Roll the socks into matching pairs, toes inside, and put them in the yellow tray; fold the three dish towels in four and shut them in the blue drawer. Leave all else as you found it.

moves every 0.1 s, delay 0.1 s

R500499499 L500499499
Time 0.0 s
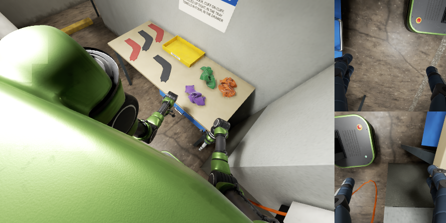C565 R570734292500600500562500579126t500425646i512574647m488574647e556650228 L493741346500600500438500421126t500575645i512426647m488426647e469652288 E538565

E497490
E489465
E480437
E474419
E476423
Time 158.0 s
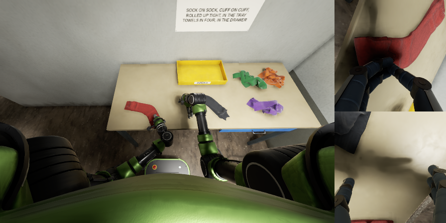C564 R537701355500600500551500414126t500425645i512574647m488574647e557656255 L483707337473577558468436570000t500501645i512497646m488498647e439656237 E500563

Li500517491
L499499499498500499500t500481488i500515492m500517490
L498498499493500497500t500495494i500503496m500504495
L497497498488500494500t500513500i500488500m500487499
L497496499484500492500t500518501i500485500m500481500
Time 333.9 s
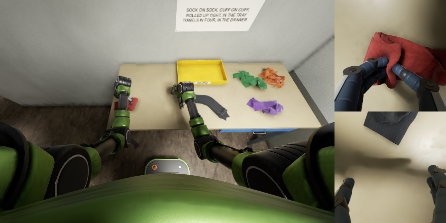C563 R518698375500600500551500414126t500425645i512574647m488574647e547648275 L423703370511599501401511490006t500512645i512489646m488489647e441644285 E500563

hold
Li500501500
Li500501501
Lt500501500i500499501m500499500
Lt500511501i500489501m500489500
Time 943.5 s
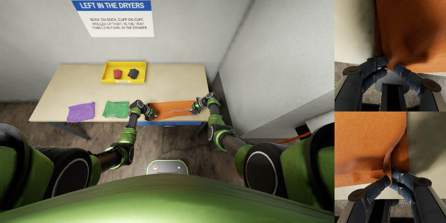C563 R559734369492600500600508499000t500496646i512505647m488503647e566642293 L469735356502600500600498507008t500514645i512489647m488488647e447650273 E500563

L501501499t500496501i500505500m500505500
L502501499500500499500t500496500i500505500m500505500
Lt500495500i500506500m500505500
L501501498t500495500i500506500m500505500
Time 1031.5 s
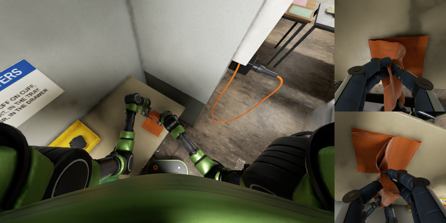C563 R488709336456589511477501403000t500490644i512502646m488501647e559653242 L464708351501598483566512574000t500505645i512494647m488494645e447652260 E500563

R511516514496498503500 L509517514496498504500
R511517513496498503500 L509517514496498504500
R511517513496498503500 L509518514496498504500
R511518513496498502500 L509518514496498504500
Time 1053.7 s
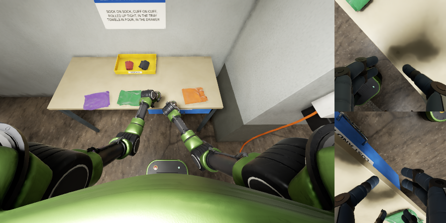C563 R504726365478596517446503416040t500471645i512527646m488528646e546653266 L476723382486598512573502568043t500531645i512470646m488471647e454649280 E500563

R497503497501509510500 L482490507506517516500
R497502498501509510500 L482490508505517517500
R497502498501509509500 L482489508505517517500
R497502499501509509500 L483488508505516517500
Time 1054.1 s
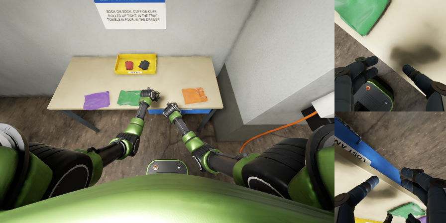C563 R502727364470593521439497421040t500471645i512528646m488528646e547653265 L470720385472594521583512554043t500531645i512470646m488471647e454649280 E500563

R497502499501509509500 L484487508505517516500
R497502499501509510500 L485487508505517516500
R497502498501509510500 L486486508504517516500
R498502498501509509500 L487485509504517516500
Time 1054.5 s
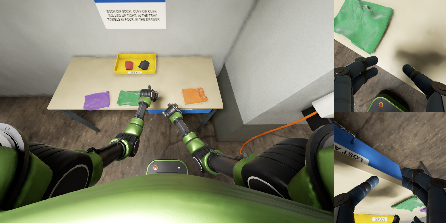C563 R499726367463589525431492428040t500471645i512528646m488528646e544652265 L463714391462586533589525538043t500531645i512470646m488471647e450647282 E500563

R498501498501509509500 L487485509504517517500
R498501499501509509500 L488484509504517517500
R498500499501509510500 L489484509504517517500
R499500499501509510500 L490484508503517516500
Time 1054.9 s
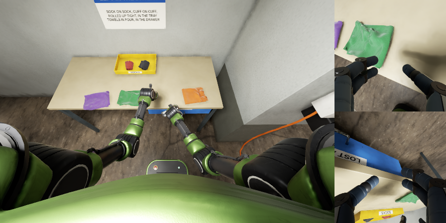C563 R500728364457585530426485434040t500471645i512528646m488528646e549654262 L460711391454577544589539524043t500531645i512470646m488471647e454649278 E500563

R499500499501509510500 L490484508503517516500
R500500499501509509500 L491483508502517516500
R500500499501510509500 L492483508502517517500
R500500500501510509500 L493483507502517517500
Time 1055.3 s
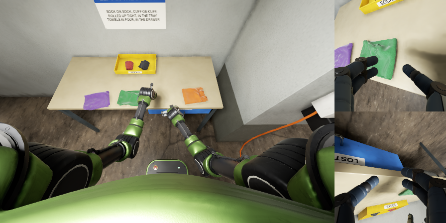C563 R500728365451580535422478441040t500471645i512528646m488528646e550654261 L457706394450568555584554509043t500531645i512470646m488471647e454650278 E500563

R501500500501510510500 L494483507501517517500
R501500500501510510500 L494483507501517517500
R501500499501510510500 L495484506501517517500
R501499499501510510500 L496484506501517516500
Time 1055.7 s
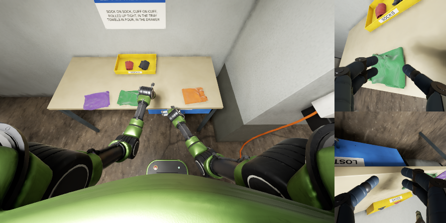C563 R500728365447574541419470450040t500471645i512528646m488528646e551654259 L455701397450558565573568496043t500531645i512470646m488471647e454650277 E500563

R502499499501510509500 L497484505500517516500
R502499500501510510500 L498484505499516516500
R503499500501510510500 L498484505499516517500
R503499500501510510500 L499484505499517517500
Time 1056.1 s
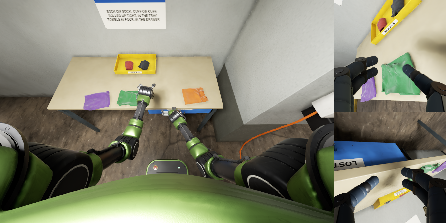C563 R500728365445568548417462458040t500471645i512528646m488528646e552655258 L454696399453549573558580484043t500531645i512470646m488471647e453650276 E500563

R503499500501510510500 L499485504499517517500
R504499499500510510500 L499486503498517517500
R504499499500510510500 L500486502498517517500
R505499499500511510500 L500486502498516517500
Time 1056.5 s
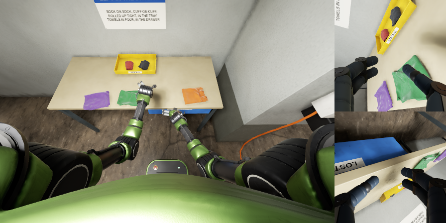C563 R501728366443562554418454467040t500471645i512528646m488528646e552655256 L454692401459542581539588473043t500531645i512470646m488471647e453651276 E500563

R505499499501511510500 L500487501497516517500
R505499500501511510500 L501488500497516516500
R505499500501511510500 L501489499496517517500
R506499500500511510500 L501490498496516517500
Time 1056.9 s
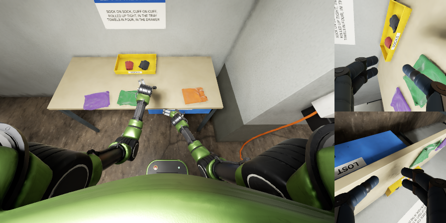C563 R503728366444556561420445476040t500471645i512528646m488528646e553655254 L454688402467538586517592466043t500531645i512470646m488471647e453651275 E500563

R507499499500511510500 L501491498495516517500
R508499499500511510500 L501490497495516517500
R508499498500511510500 L501491497494516516500
R508499499500511510500 L500492496494516516500
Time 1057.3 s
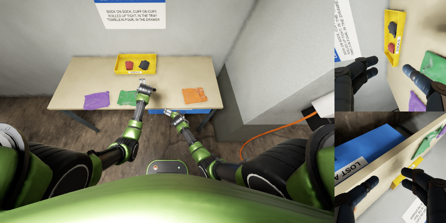C563 R505728366446550568424437486040t500471645i512528646m488528646e554655253 L455685402476538589494591460043t500531645i512470646m488471647e453651274 E500563

R508499499500512510500 L500492495493515516500
R509499499501512510500 L500493494493515517500
R510499498500512510500 L500494493492515517500
R510500498500512510500 L499495493492515517500
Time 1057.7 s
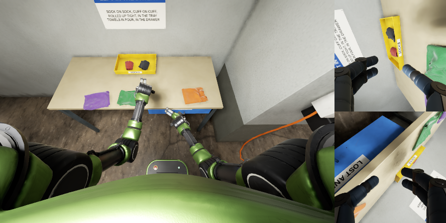C563 R508727366449544574430429495040t500471645i512528646m488528646e555656251 L455683400484541590471585456043t500531645i512470646m488471647e453651273 E500563

R510499498500512510500 L499495492491515516500
R511500498500512510500 L498496491491515516500
R511500497501512511500 L497496489491515516500
R512500497500512511500 L497497488490514516500
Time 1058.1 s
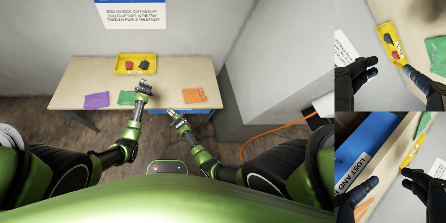C563 R511727366455539580438422503040t500471645i512528646m488528646e556656250 L455682398491547588450574455043t500531645i512470646m488471647e453652273 E500563

R512500496500512511500 L496497487489514516500
R513500496500513511500 L495497487489513516500
R513501496500513510500 L494498486489513516500
R513501496500513511500 L493498485488513516500
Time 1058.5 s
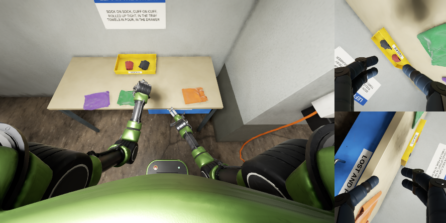C563 R515727365462534586449415511040t500471645i512528646m488528646e557656248 L454681395495556583432559457043t500531645i512470646m488471647e452652272 E500563

R514501496500513511500 L493498483487513515500
R514502495500513511500 L492497482487513515500
R515502495500513511500 L491498481486512515500
R515503494500514511500 L490497480486512515500
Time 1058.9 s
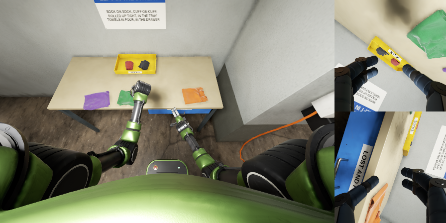C563 R519728365470530591461410517040t500471645i512528646m488528646e557656246 L451681390497566575418541461043t500531645i512470646m488471647e452652271 E500563

R516502494500514511500 L490497480485511514500
R516503493499514511500 L489497478485511514500
R516503493499514511500 L488496477484511514500
R516504492499514511500 L488496476484511514500
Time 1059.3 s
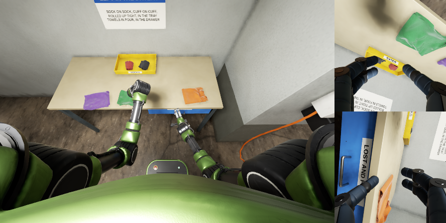C563 R524729363481528594475406522040t500471645i512528646m488528646e558656244 L448681383494576565408521467043t500531645i512470646m488471647e452652270 E500563

R516504492500514511500 L488496475483510513500
R516504492500514511500 L488495475484509512500
R515504492500513510500 L488495475484508511500
R513503493499511509500 L489495478486507510500
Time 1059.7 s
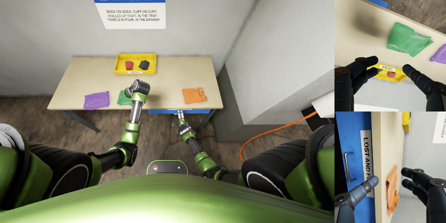C563 R530730361492526596490404526040t500471645i512528646m488528646e559656242 L444680376490585551403503475043t500531645i512470646m488471647e452653269 E500563

R511503493499509507500 L491496482489506508500
hold
R504501497500503502500 L498498493
hold
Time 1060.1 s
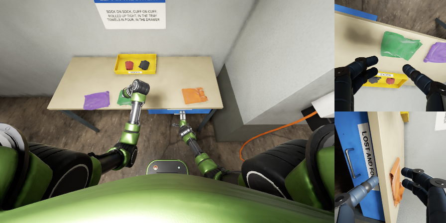C563 R533731359499527596499404527040t500471645i512528646m488528646e560656240 L442679370485590542402493481043t500531645i512470646m488471647e452653268 E500563

L500499498499500500500
R500499499
hold
hold
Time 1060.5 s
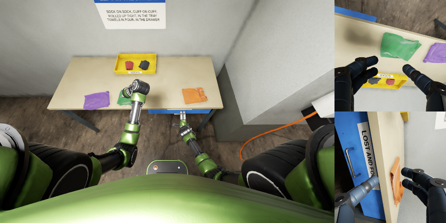C563 R533731359499527596500404527040t500471645i512528646m488528646e560656240 L442679370485590541402492481043t500531645i512470646m488471647e452653268 E500563

R500503499e500504501 L500503499e500503501
R500509499e500510501 L500509499e500510501
R500518499e500518501 L500518499e500518500
R500526499e499524502 L500526499e500524500
R500533499e498528504 L500533499e500528499
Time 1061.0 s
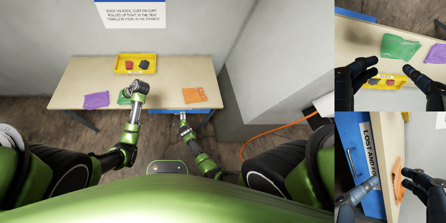C563 R533733359499527596500404527040t500471645i512528646m488528646e559658241 L441681370485590541402492481043t500531645i512470646m488471647e452656268 E500563

R500533499e499529503 L500533499e500529499
R500531500e499529502 L500531499e500529500
R500528499e500529501 L500528499e500529500
R500528499e500529501 L500527499e500529501
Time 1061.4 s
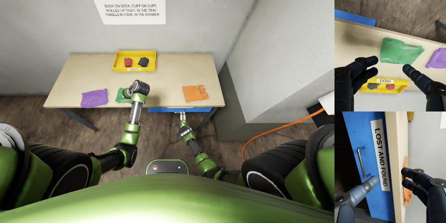C563 R532732361500527596500404527040t500471645i512528646m488528646e557655242 L441680373486590541402492483043t500531645i512470646m488471647e450652270 E500563

R500529499e500529501 L500529499e500529500
R500529499e500529501 L500529499e500529500
R500527500e500529501 L500528499e500529501
R500528500e500529501 L500528499e500529500
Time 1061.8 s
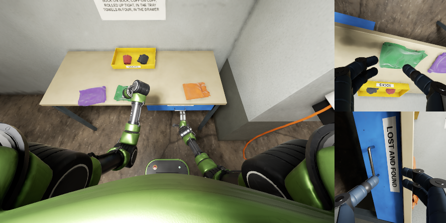C563 R532731359499527596500404527040t500471645i512528646m488528646e557653241 L440678370485590541402492482043t500531645i512470646m488471647e450651268 E500563

R500527499e500529500 L500527499e500529501
R500528499e500529500 L500527499e500529501
R500524499e501529498 L500524499e500529502
R500518499e501525497 L500518499e501525502
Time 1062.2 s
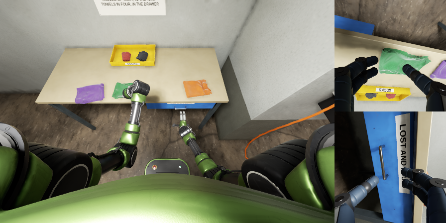C564 R533734357498527596499404527040t500471645i512528646m488528646e560657239 L441682367485590541402492481043t500531645i512470646m488471647e452654265 E500563

hold
hold
hold
hold
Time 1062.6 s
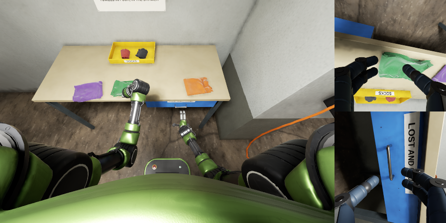C563 R533725358499527596500404527040t500471645i512528646m488528646e560649239 L441673368485590541402492481043t500531645i512470646m488471647e452647267 E500563

R500501503t500501500i500499500m500499500
R500502506t500504500i500495500m500496500
R500504511
R500505515t500504500m500496500
R499506519m500498500
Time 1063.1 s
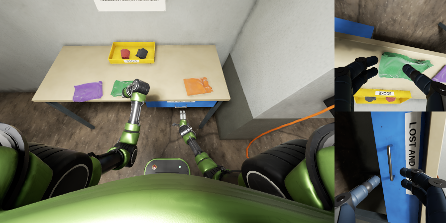C563 R533726360499527596500404527033t500474645i512524646m488525646e559649242 L441673368485590541402492481043t500531645i512470646m488471647e452646267 E500563

R500507520t500509498i500493499m500493499
R500507520t500502500i500498500m500499500
R500506519t500507498i500494499m500494499
R500505518t500496502i500503501m500502501
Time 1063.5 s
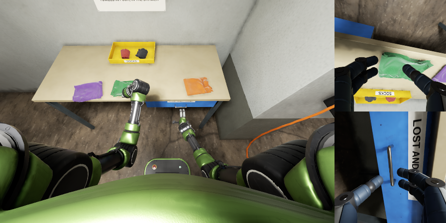C563 R533728366499527596500404527024t500479644i512520646m488521646e556649249 L441673368485590541402492481043t500531645i512470646m488471647e452647267 E500563

R500505517t500496501
R500504517
R500504516
R500504515
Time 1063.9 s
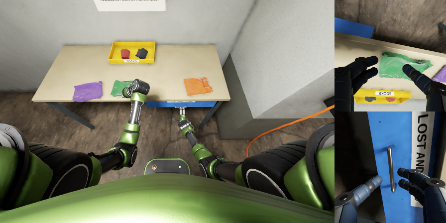C563 R533729371499527596500404527028t500476645i512522647m488522646e555649254 L441673368485590541402492481043t500531645i512470646m488471647e452647267 E500563

R500504514i500501500
R500503513
R500502512
R500502509
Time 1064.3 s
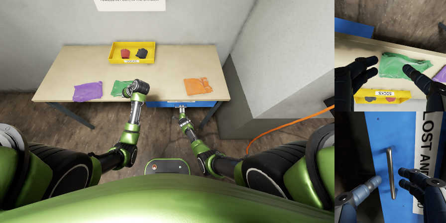C563 R533731376499527596500404527030t500476645i512523647m488522647e553648259 L441673368485590541402492481043t500531645i512470646m488471647e452646266 E500563

R500501507
hold
hold
hold
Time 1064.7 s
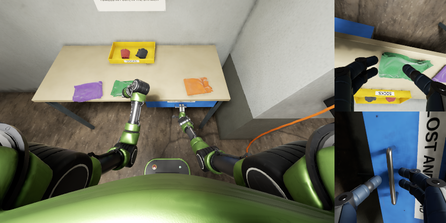C563 R533731378499527596499404527030t500476645i512523647m488522647e552647263 L441673368485590541402492481043t500531645i512470646m488471647e452646266 E500563

hold
Rt500504500i500495500m500496500
Ri500494500m500495500
Rt500504500m500495500
Rt500504500i500494500m500495500
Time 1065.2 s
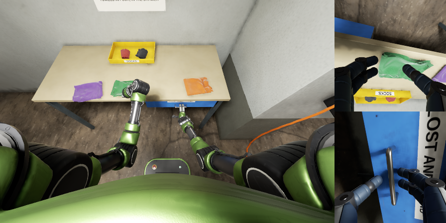C563 R533731379499527596500404527025t500478645i512520647m488520647e552647263 L441673368485590541402492481043t500531645i512470646m488471647e452647266 E500563

Rt500504500i500494500m500495500
Rt500504500i500494500m500495500
Rt500504500i500494500m500495500
Rt500504500i500494500m500495500
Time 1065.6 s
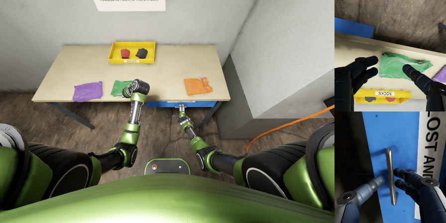C563 R533731379499527596500404527013t500483645i512513647m488514647e552647263 L441673368485590541402492481043t500531645i512470646m488471647e452646266 E500563

Rt500504500i500494499m500495500
Rt500504500i500494499m500495500
Rt500504500m500495500
Rt500504500i500497500m500495500
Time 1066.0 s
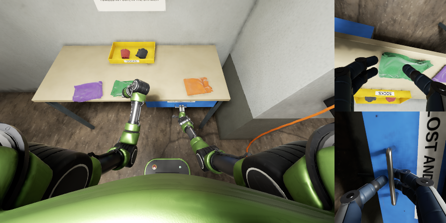C563 R533731379499527596500404527004t500487645i512507647m488509647e552647263 L441673368485590541402492481043t500531645i512470646m488471647e452646266 E500563

Rt500505500i500501500
Rt500505500i500501500
Rt500501499i500498499m500498499
Rt500506496i500492497m500492496
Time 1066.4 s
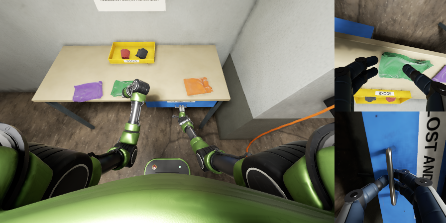C563 R533731379499527596500404527000t500493645i512506647m488505647e552647263 L441673368485590541402492481043t500531645i512470646m488471647e452647266 E500563

Rt500513492i500486494m500486493
Rt500519489i500482491m500482491
R500500498
Ri500485492m500485492
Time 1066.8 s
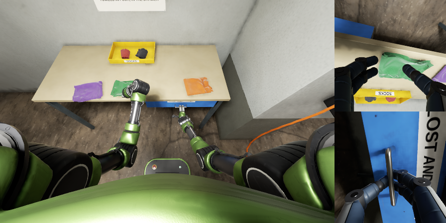C563 R533731379499527596500404527000t500496643i512502646m488502646e552647263 L441673368485590541402492481043t500531645i512470646m488471647e452647266 E500563

Ri500485492m500485492
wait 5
R500500495
R500500493
R500500490
R500500487
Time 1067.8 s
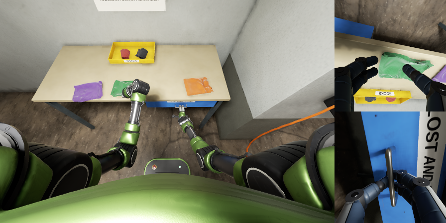C563 R530735383498527596499404527000t500496643i512502645m488502645e551651267 L439676371485590541402492480043t500531645i512470646m488471647e451650269 E500563

R500500484t500516491
R500500481m500484491
R500500478
R500500478
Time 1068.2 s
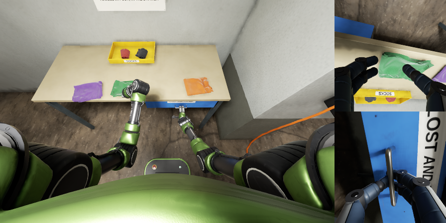C563 R530735380498527596499404527000t500496643i512502646m488502646e552651263 L439676370485590541402492480043t500531645i512470646m488471647e451650268 E500563

R500500478
R500500479
R500500479
R500500479
